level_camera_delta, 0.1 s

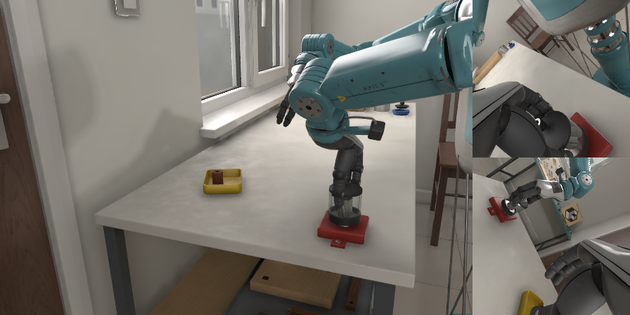R 113 200 906, -42 90 -9, -26 -21 -94, 44, tips 15 17 124, 21 76 125, 4 77 125. L 182 275 632, 0 100 0, -53 0 -85, 49, tips 15 -15 124, 21 -80 126, 4 -78 125. Base. Camera 350, -1 30 95, 100 4 0

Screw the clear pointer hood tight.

R500500500500500500501t500500500i500500500m500500500 L501501500500554500485t502472494i499519497m501511498
